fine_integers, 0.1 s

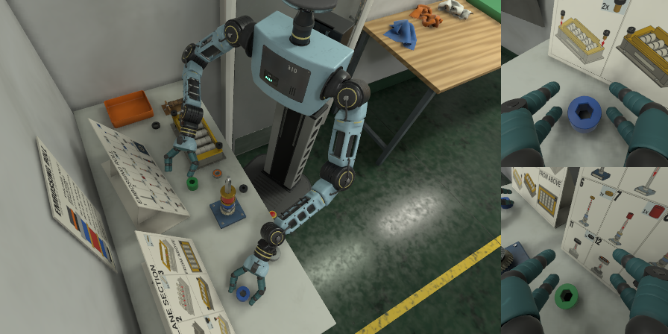R 517 -138 886, 74 38 -56, 46 -89 0, 70, tips 19 -43 131, 19 43 131, -19 43 131, -19 -43 131. L 678 324 802, 85 17 -50, 20 -98 1, 60, tips 19 38 131, 19 -38 131, -19 -38 131, -19 38 131. Base. Camera 872 422 1893, -46 -31 -83, -64 76 7
51708,-13759,88607,-25217,-6120,-13418,6980,1857,-4334,13080,1857,4266,13107,-1857,4269,13079,-1857,-4279,13100,67757,32375,80239,-26339,-2688,-15145,6038,1856,3824,13113,1857,-3834,13123,-1857,-3827,13119,-1857,3817,13098,0,0,0

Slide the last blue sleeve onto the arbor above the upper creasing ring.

51669,-13751,88625,-25206,-6118,-13423,7024,1857,-4354,13079,1857,4300,13106,-1857,4240,13077,-1857,-4313,13099,67804,32448,79795,-26346,-2689,-15123,5040,1857,3227,13057,1857,-3071,13071,-1857,-3154,13069,-1857,3056,13046,-9,14,1
